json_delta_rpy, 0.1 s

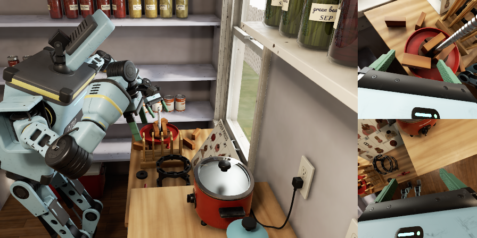R 443 -234 490, 26 0 -97, 0 -100 0, 110. L 396 584 146, 54 -43 -73, -61 -79 1, 110. Base. Camera 638 -1146 1004, -6 89 -46, 100 8 1

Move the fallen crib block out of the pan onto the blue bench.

{"left": {"position": {"x": 0.3, "y": 0.6, "z": 0.3}}}
